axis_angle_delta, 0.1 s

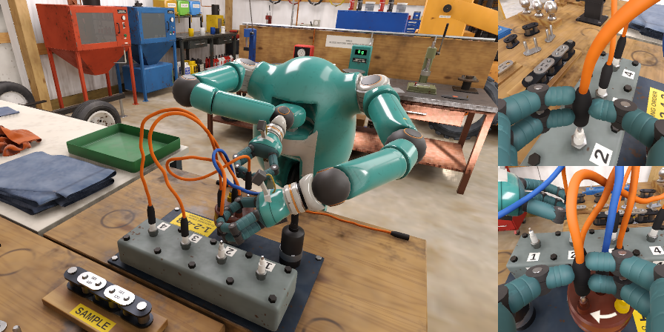R 522 32 199, 92 2 -39, 1 -100 -2, 9, tips 0 -14 130, 12 11 131, -12 13 132. L 691 52 177, 38 -82 -42, -91 -42 0, 10, tips 0 15 130, 12 -12 130, -12 -13 132. Base. Camera 1149 331 576, -81 -38 -44, -45 89 4

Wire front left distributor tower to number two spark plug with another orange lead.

right position: -0.2 0.0 -1.4; rotation: 0.56 0.56 0.61 0.1; gripper: 0.0; thumb: 0.0 1.7 -1.1; index: 0.0 -1.3 -0.7; middle: 0.0 -1.5 -0.9
left position: -0.1 0.1 -1.5; rotation: 0.81 0.57 0.13 0.5; gripper: 0.0; thumb: 0.0 -1.6 -1.1; index: 0.0 1.2 -0.7; middle: 0.0 1.6 -0.9
base: 0.0 0.0 0.0
